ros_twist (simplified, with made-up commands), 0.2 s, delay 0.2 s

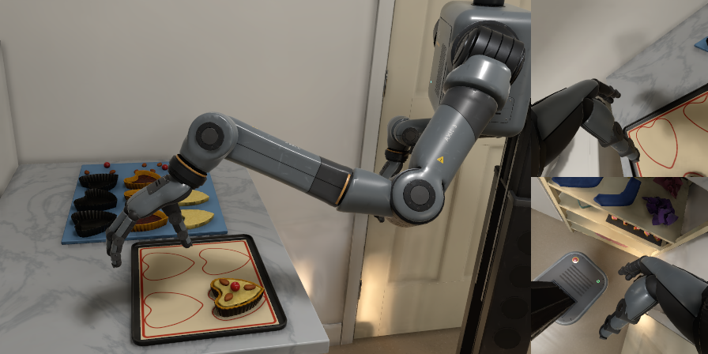R 151 -183 782, -53 4 -84, 83 20 -52, 96, tips 17 -13 122, 29 106 123, 6 107 125, -18 107 121. L 614 495 968, -1 -1 -100, -88 -48 1, 96, tips 17 13 122, 29 -106 123, 6 -107 125, -18 -107 121. Base. Camera 297 1254 1432, 15 -91 -38, -98 -18 4

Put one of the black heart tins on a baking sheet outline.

right_twist: {linear: {x: 0.000, y: 0.000, z: 0.000}, angular: {x: 0.00, y: 0.00, z: 0.00}}
right_gripper: {position: 0.096}
right_thumb: {thumb_x: 0.000, thumb_y: 0.000, thumb_z: 0.000}
right_index: {index_x: 0.000, index_y: 0.000, index_z: 0.000}
right_middle: {middle_x: 0.000, middle_y: 0.000, middle_z: 0.000}
right_ring: {ring_x: 0.000, ring_y: 0.000, ring_z: 0.000}
left_twist: {linear: {x: 0.002, y: -0.001, z: -0.001}, angular: {x: 0.00, y: 0.00, z: 0.00}}
left_gripper: {position: 0.096}
left_thumb: {thumb_x: 0.000, thumb_y: 0.000, thumb_z: 0.000}
left_index: {index_x: 0.000, index_y: 0.000, index_z: 0.000}
left_middle: {middle_x: 0.000, middle_y: 0.000, middle_z: 0.000}
left_ring: {ring_x: 0.000, ring_y: 0.000, ring_z: 0.000}
cmd_vel: {linear: {x: 0.000, y: 0.000}, angular: {z: -0.50}}
